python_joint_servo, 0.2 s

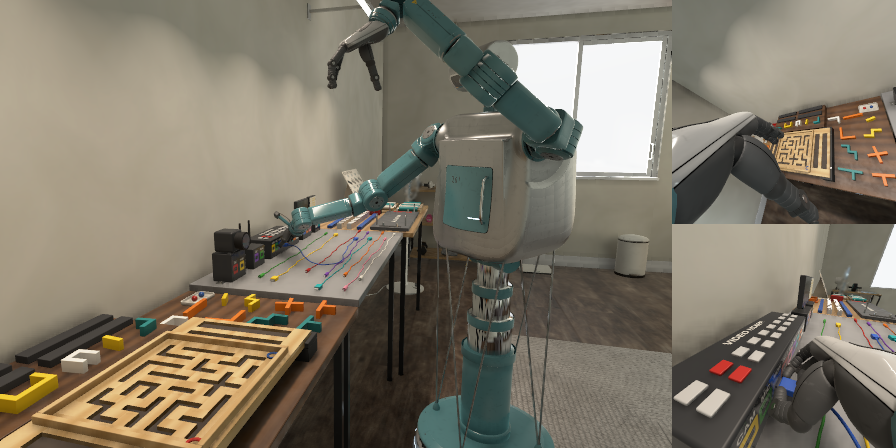R joints 40 31 -11 42 -24 -73 142, 502 -651 34, 43 -45 -79, -65 -75 7, 6, tips 17 32 107, 18 61 109, 6 45 62. L joints 117 11 -55 62 60 -109 42, 558 100 574, 0 0 -100, -100 0 0, 96, tips 15 12 123, 21 -106 124, 4 -106 125. Torso joints 353. Base. Camera 1046 1026 436, -42 -89 -18, -90 43 0
right.servo_j([0.696, 0.536, -0.197, 0.725, -0.412, -1.269, 2.482])
right.gripper.move(0.006)
right.move_thumb(0.017, 0.032, 0.107)
right.move_index(0.018, 0.061, 0.109)
right.move_middle(0.006, 0.045, 0.062)
left.servo_j([2.034, 0.187, -0.964, 1.085, 1.049, -1.902, 0.726])
left.gripper.move(0.096)
left.move_thumb(0.015, 0.012, 0.123)
left.move_index(0.021, -0.106, 0.124)
left.move_middle(0.004, -0.106, 0.125)
torso.move(0.353)
base.move(0.000, 0.000, 0.000)

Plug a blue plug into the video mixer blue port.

right.servo_j([0.716, 0.535, -0.200, 0.697, -0.416, -1.252, 2.482])
right.gripper.move(0.000)
right.move_thumb(0.021, 0.058, 0.088)
right.move_index(0.024, 0.036, 0.089)
left.servo_j([2.034, 0.184, -0.965, 1.080, 1.048, -1.900, 0.724])
